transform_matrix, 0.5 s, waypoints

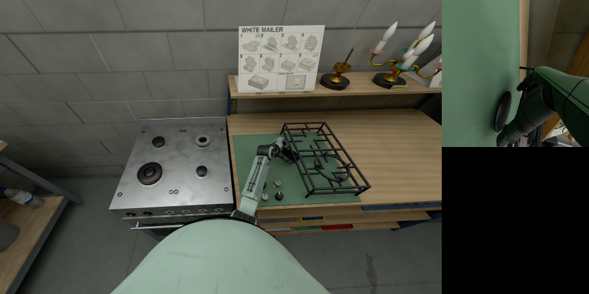R 669 -401 907, -5 -81 -59, 100 -6 0, 76, tips 20 -9 149, 20 120 150, 8 53 90, -13 48 80. Base. Head -1 50. Camera 107 -2 1641, 64 -1 -77, -2 -100 0
matrix: 0.032 0.998 -0.049 0.669 0.586 -0.058 -0.808 -0.401 -0.810 -0.003 -0.587 0.907; gripper: 0.076; thumb: 0.020 -0.009 0.149; index: 0.020 0.120 0.150; middle: 0.008 0.053 0.090; ring: -0.013 0.048 0.080
base: 0.000 0.000 0.000
head: -0.019 0.874

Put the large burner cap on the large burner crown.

matrix: 0.026 0.999 -0.043 0.668 0.586 -0.050 -0.808 -0.421 -0.810 -0.004 -0.587 0.885; index: 0.020 0.121 0.150; middle: 0.008 0.052 0.090; ring: -0.013 0.049 0.080
